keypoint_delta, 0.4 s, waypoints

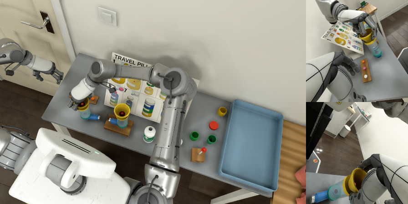R -223 1073 518, -14 98 11, -78 -5 -63, 44, tips 14 21 133, 26 82 134, 7 80 135, -11 46 60. L -386 1074 632, 0 100 0, -100 0 -2, 62, tips 12 -11 134, 26 -89 135, 7 -90 135, -11 -43 71. Camera 2070, 8 89 45, 100 -9 0

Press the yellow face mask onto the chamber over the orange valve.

R501498500526501521474498479t497483501i500518502m500518500r500497509 L500500500496500499505500500t500500500i500500500m500501500
